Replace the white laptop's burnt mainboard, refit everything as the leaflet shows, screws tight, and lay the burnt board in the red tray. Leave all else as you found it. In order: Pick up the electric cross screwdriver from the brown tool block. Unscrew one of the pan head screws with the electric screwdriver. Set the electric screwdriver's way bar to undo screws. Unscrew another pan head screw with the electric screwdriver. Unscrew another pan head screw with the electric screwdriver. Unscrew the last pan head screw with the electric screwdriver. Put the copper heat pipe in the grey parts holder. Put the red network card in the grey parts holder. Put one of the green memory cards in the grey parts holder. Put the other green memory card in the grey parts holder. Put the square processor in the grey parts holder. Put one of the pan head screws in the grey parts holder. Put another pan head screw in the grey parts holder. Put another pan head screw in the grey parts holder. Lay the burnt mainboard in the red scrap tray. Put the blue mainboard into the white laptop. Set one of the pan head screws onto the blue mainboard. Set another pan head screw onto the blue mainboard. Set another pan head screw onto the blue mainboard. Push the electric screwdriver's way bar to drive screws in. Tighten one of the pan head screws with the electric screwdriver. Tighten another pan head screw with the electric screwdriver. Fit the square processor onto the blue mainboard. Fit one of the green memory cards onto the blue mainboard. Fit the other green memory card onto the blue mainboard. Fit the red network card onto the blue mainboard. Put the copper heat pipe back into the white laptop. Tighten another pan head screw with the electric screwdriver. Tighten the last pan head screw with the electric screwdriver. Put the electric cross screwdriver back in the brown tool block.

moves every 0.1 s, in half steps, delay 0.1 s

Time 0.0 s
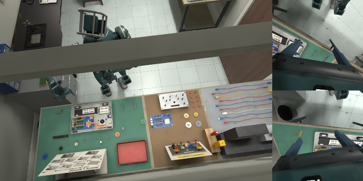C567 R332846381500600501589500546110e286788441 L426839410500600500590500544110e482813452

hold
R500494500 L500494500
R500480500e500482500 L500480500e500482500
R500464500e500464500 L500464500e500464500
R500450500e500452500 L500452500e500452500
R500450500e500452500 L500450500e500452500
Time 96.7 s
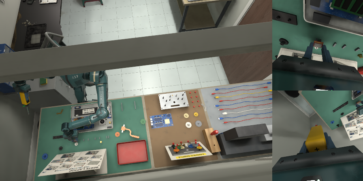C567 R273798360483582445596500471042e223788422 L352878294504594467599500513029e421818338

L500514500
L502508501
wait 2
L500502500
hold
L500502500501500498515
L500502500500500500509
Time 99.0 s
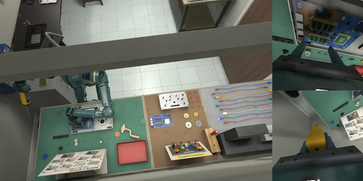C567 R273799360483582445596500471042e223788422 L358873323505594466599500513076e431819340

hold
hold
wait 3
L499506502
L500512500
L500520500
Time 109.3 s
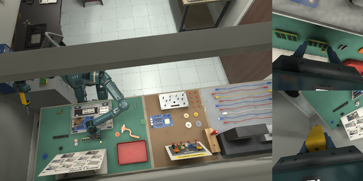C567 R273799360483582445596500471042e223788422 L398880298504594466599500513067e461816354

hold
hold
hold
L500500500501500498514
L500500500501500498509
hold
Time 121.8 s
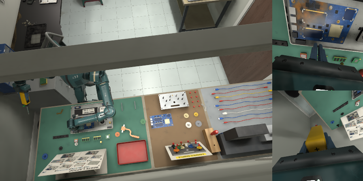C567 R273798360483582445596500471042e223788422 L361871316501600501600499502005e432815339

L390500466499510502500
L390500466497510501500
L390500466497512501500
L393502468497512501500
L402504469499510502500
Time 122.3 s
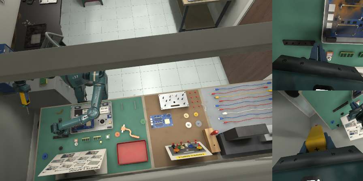C567 R273798360483582445596500471042e223788422 L332871308501600500600499492005e401814337

L427512476499508502500
L454520485
L480518491497502501500
L493508495
hold
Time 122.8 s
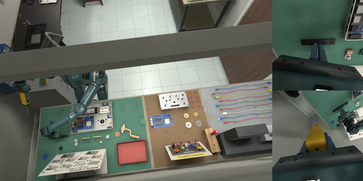C567 R273799360483582445596500471042e223788422 L315874303500600500599500487005e378813344

hold
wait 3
L502506501
L503514502
L505516503
L505514503
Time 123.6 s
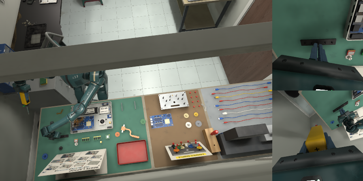C567 R273799360483582445596500471042e223788422 L315876303500600500599500486005e378813344

L503512502
L503512499
L501510498
L500510500
hold
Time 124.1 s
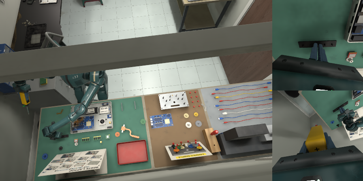C567 R273798360483582445596500471042e223788422 L316879303500600500599500486005e379815344

hold
hold
hold
L502502501
L500502500500500500515
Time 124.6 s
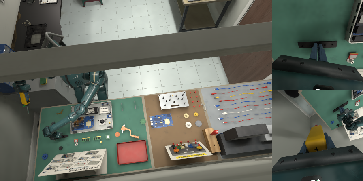C567 R273799360483582445596500471042e223788422 L316880303500600499599500486005e378816345

L500504500500500500509
L500502500
hold
L500496500
L500488500
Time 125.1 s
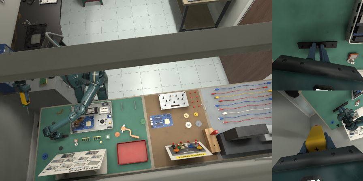C567 R273798360483582445596500471042e223788422 L316880303500600499599500486014e378816345

L503476502
L519464515500498500500
L537460531500494500500
L558470550502490501500
L574486566502488501500
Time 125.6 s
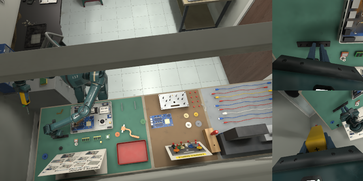C567 R273799360484582445596500471042e223788422 L321873307500600499599500489014e387813341

L584496572503488499500
L585496573503488499500
L584496572503486499500
L583496574501486498500
L583496574501486498500
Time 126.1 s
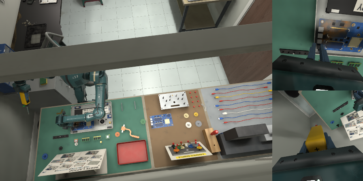C567 R273799360484582445596500471042e223788422 L342871326500600499600500500014e415815336

L583496574503488499500
L582500571503488499500
L577502568503488499500
L558510550503490499500
L534516531
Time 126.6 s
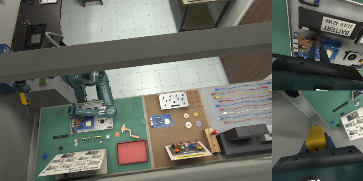C567 R273799360484582445596500471042e223788422 L363871343500600500599500511014e437816340

L515516513
hold
hold
hold
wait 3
L500506500
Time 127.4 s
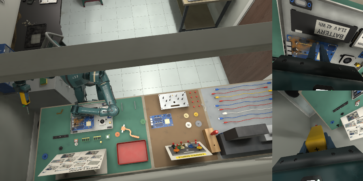C567 R273798360483582445596500471042e223788422 L366873346500600501599500512014e441817342

L500514500
L502522501
L502526501
L500522500
L500514500
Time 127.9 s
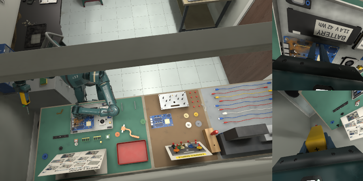C567 R273798360483582445596500471042e223788422 L366878346500600501599500512014e441819343

L500506500
hold
hold
L500500500500500500495
hold
L500500500500500500497
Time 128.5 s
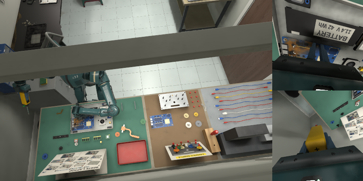C567 R273799360483582445596500471042e223788422 L366879346500600501599500512011e441820343

L500500500500500500497
hold
hold
L500498500500500500497
hold
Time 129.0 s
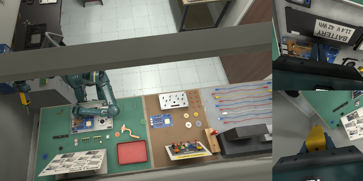C567 R273799360483582445596500471042e223788422 L366879346500600501599500512005e441820343

L500496500
L500494500500500500504
L500492500
hold
L502496501
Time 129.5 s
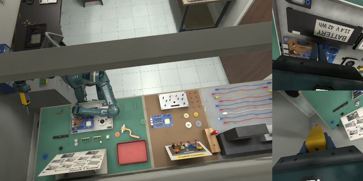C567 R273799360483582445596500471042e223788422 L366878346500600501599500512005e441819343

hold
hold
hold
L496484495
L489468488
L465468466500506500500
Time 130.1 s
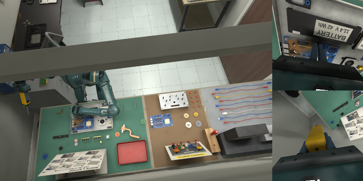C567 R273799360483582445596500471042e223788422 L366876346500600501599500512005e441819343

L443480446500510500500
L428490428498512499500
L422496422497514501500
L419498420499514502500
L419500420499514502500
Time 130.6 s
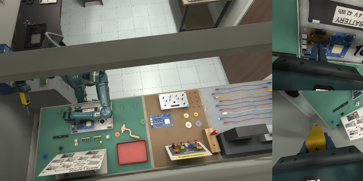C567 R273799360483582445596500471042e223788422 L351871331501600501600499504005e426816338

L419500420497514501500
L421500421497514501500
L421502421497514501500
L426506424499514502500
L447514446497510501500
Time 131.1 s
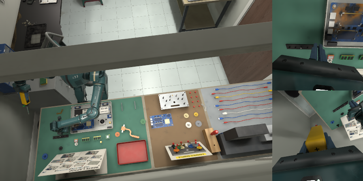C567 R273798360483582445596500471042e223788422 L330871311501600501600499492005e400813337

L469518467
L487516484497502501500
hold
L500502500
hold
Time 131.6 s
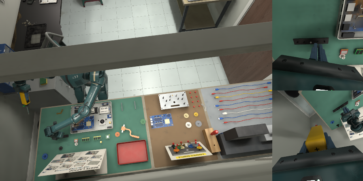C567 R273799360483582445596500471042e223788422 L322874303500600500599500487005e387813340

hold
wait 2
L501506503
L501512506
L500516507
L501516506
